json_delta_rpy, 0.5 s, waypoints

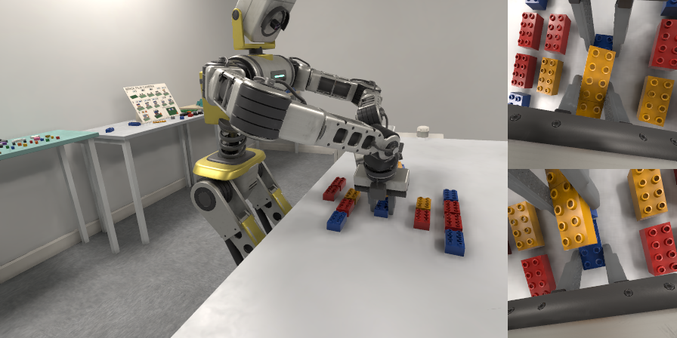R 426 -130 20, 4 42 -91, 100 -9 0, 31. L 428 -63 41, 30 -45 -84, -93 5 -35, 31. Base. Camera 476 -887 373, -45 84 -31, 89 45 -7

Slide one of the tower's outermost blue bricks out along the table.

{"right": {"position": {"x": -4.6, "y": -44.0, "z": -0.1}, "rotation": {"roll": 0.0, "pitch": 0.1, "yaw": 0.1}, "grip": 0.00}, "left": {"position": {"x": 1.5, "y": 0.0, "z": -3.8}, "rotation": {"roll": 1.2, "pitch": 8.4, "yaw": 0.2}, "grip": 0.00}}
